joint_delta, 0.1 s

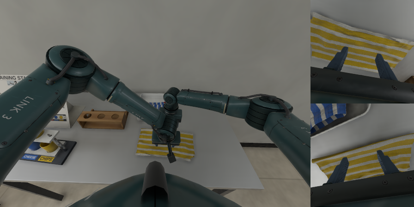R joints 73 20 -94 77 79 -79 -112, 487 -72 57, -6 0 -100, -16 -99 0, 68. L joints 98 -4 -129 98 -102 52 -76, 387 -46 61, 21 -2 -98, 7 100 -1, 66. Torso joints 499. Base. Head 0 43. Camera 112 0 583, 73 0 -68, 0 -100 0

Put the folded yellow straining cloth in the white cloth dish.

R499489500488498504482500 L495495502485510496463500 B500500500
